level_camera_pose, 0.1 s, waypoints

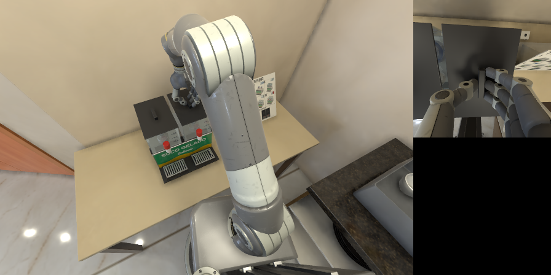R -90 580 619, 6 100 4, 91 -7 41, 10, tips 0 -19 176, 30 14 179, 0 15 178, -30 15 178. Base. Camera 921, 0 82 57, 100 0 0
R477645405506600504591493541010t500500500i500500500m500500500r500500500 B500500500

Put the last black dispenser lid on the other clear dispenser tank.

R477645405505600504591494541002t500502499i500499500m500499499r500499499
